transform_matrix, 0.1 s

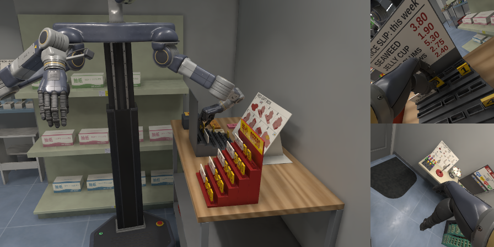R 532 -191 415, 0 0 -100, 100 0 0, 96, tips 15 -12 123, 21 106 124, 4 106 125, -13 107 122, -28 104 102. L -13 440 130, -5 -29 -96, 14 95 -29, 1, tips 15 -40 123, 23 -57 125, 6 -56 124, -9 -40 58, -21 -40 53. Base. Camera 1415 -48 700, -91 24 -35, 25 97 1
right matrix: 0.000 1.000 -0.002 0.532 1.000 0.000 -0.001 -0.191 -0.001 -0.002 -1.000 0.415; gripper: 0.096; thumb: 0.015 -0.012 0.123; index: 0.021 0.106 0.124; middle: 0.004 0.106 0.125; ring: -0.013 0.107 0.122; little: -0.028 0.104 0.102
left matrix: -0.989 0.142 -0.046 -0.013 0.149 0.947 -0.286 0.440 0.003 -0.290 -0.957 0.130; gripper: 0.001; thumb: 0.015 -0.040 0.123; index: 0.023 -0.057 0.125; middle: 0.006 -0.056 0.124; ring: -0.009 -0.040 0.058; little: -0.021 -0.040 0.053
base: 0.000 0.000 0.000

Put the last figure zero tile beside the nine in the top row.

right matrix: 0.000 1.000 -0.002 0.532 1.000 0.000 0.001 -0.192 0.001 -0.002 -1.000 0.415
left matrix: -0.950 0.290 -0.117 0.001 0.312 0.910 -0.274 0.446 0.027 -0.296 -0.955 0.162; gripper: 0.000; thumb: 0.016 -0.048 0.121; index: 0.023 -0.053 0.124; middle: 0.006 -0.054 0.123; ring: -0.010 -0.041 0.057; little: -0.021 -0.041 0.051
